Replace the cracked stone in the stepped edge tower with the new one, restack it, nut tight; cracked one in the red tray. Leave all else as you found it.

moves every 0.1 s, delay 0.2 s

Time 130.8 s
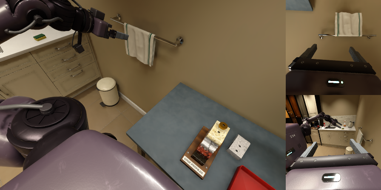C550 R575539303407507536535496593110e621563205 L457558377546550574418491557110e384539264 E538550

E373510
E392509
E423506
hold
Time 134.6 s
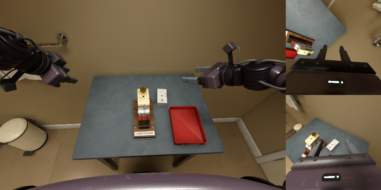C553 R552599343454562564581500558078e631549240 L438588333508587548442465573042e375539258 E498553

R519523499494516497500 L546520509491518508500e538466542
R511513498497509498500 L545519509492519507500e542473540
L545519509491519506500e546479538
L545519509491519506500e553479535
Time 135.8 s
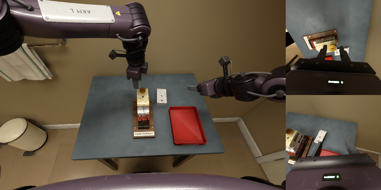C553 R561611343474570566593500536078e630553242 L496614347501600502529498596042e439523299 E498553

L503502500499502500500
L500500499
hold
hold
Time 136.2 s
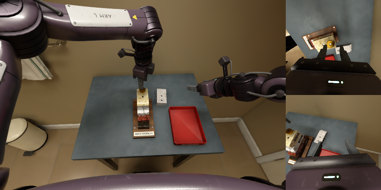C553 R561611343474570566593500536078e630553242 L500615348500600500534500594042e445525299 E498553

hold
hold
hold
L498499498
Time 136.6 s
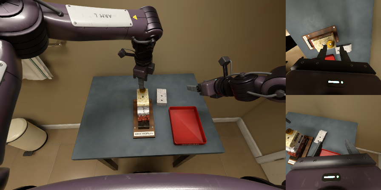C553 R561611343474570566593500536078e630553242 L500615348500600500533500594042e445525299 E498553

R498498498 L497498497
hold
hold
hold
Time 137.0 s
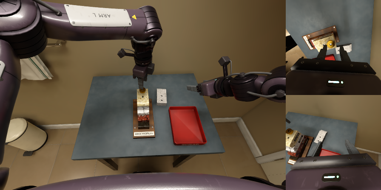C553 R561611343474570566593500536078e630553242 L499615347500600500533500594042e444524299 E498553

L498507495
L498514492
L497516493
L497517495
L498516497501501500500
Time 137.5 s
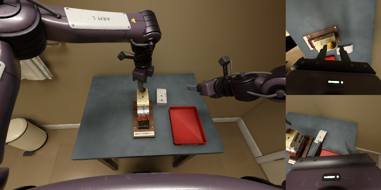C553 R561611343474570566593500536078e630553242 L499619346500600500534500594042e443527300 E498553

L499512498
L499506498500500500500
hold
hold
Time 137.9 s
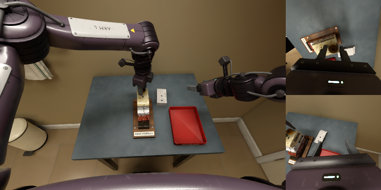C553 R561611343474570566593500536078e630553242 L499625345500600500534500594042e443529301 E498553

L499499498500500500460
L499499499500500500460
L499499499500500500460
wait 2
L498500498500500500469
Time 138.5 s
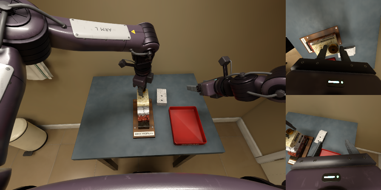C553 R561611343474570566593500536078e630553242 L499625345500600500534500594038e443529301 E498553

R499499498 L499500499500496500500
L499500499500477500500
L499499499500456500500
L499499499501447500500e498511503
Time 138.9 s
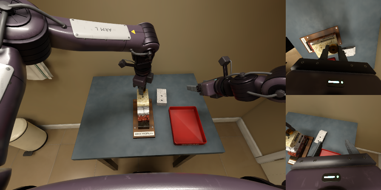C553 R561611343474570566593500536078e630553242 L499625345500600500527500596029e443531302 E498553

L498499499501446500500e500504501
L499499499501446500500e502501500
L499499499501445500500e502501500
L499499498501445500500e502500500
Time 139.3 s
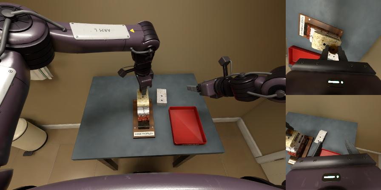C553 R561611343474570566593500536078e630553242 L499625345500600500441500581029e442533302 E498553

L499499498501446500500e502500500
L499499498501446500500e502503501
L499499498501446500500e502500500
L499499498501446500500e504499500
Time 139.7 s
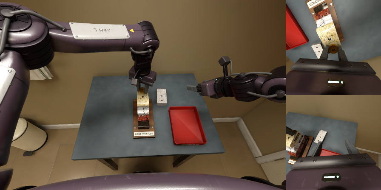C553 R561611343474570566593500536078e630553242 L499625345500600500402500521029e441533302 E498553

L499499498501445500500e503503501
L499499498500445500500e503501500
L499499498500446500500e504500500
L499499498500446500500e503503501
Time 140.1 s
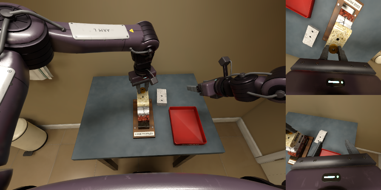C553 R561611343474570566593500536078e630553242 L499625345500600500419500441029e442533302 E498553

L499499498500445500500e503500500
L499499499500445500500e504501500
L499500499500446500500e503501500
R499499499 L499499499500446500500e503503501
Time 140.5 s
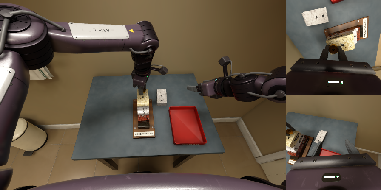C553 R561611343474570566593500536078e630553242 L499625345500600500489500401029e442533302 E498553

L499499499500445500500e503503501
L499499499500445500500e504500500
L499499499500446500500e504500500
L499499499500446500500e502504501
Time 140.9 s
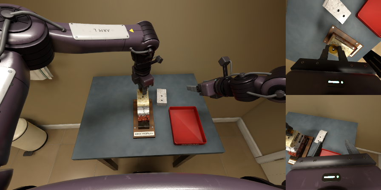C553 R561611343474570566593500536078e630553242 L499625345500600500574500433029e442533302 E498553

L499499499500449500500
L499500499500468500500
hold
hold
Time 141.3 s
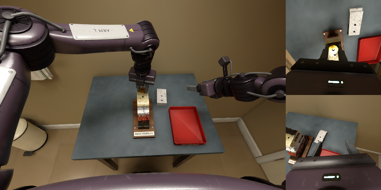C553 R561611343474570566593500536078e630553242 L499625345500600500600500492029e441536303 E498553

hold
L499500499500500500513
hold
hold
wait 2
